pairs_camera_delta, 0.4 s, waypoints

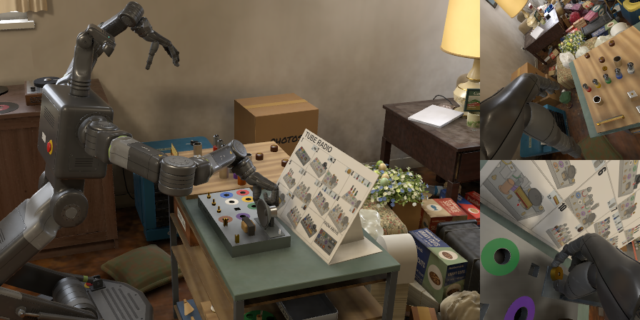R 86 170 2014, 4 100 1, 99 -4 10, 7, tips 7 31 124, 24 60 126, 7 45 69, -10 42 61, -21 40 56. L -294 -360 2379, -1 92 39, -88 18 -44, 96, tips 15 12 123, 21 -106 124, 4 -106 125, -13 -107 122, -28 -104 102. Base. Camera 1006, 1 -92 -39

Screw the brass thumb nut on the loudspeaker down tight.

R: position x=+0 y=+1 z=+0 rotation rx=-0.1 ry=+0.0 rz=+0.1 grip=-7 thumb thumb_x=+13 thumb_y=+14 thumb_z=-5 index index_x=-5 index_y=-13 index_z=-6 middle middle_x=+0 middle_y=+0 middle_z=-1 ring ring_x=+0 ring_y=+0 ring_z=+0 little little_x=+1 little_y=+0 little_z=-1 | L: position x=+0 y=+0 z=+0 | base forward=+0 left=+0 turn_left=+0.0
